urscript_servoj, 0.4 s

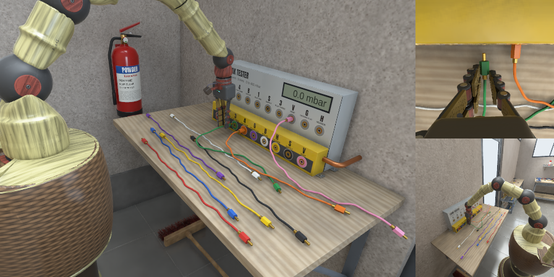R joints 9 35 25 75 -1 40 3, 724 -111 58, 10 -2 -99, -21 -98 0, 16. Torso joints 252. Base. Camera -184 -795 527, 69 58 -43, 66 -75 4
servoj([0.1570, 0.6047, 0.4322, 1.3013, -0.0107, 0.6921, 0.0598])
rq_move(224)
set_torso([0.252])
set_base([0.000, 0.000, 0.0000])

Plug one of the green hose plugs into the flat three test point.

servoj([0.1547, 0.6235, 0.4344, 1.2868, -0.0198, 0.6784, 0.0965])
rq_move(255)
set_base([0.000, 0.000, -0.0001])
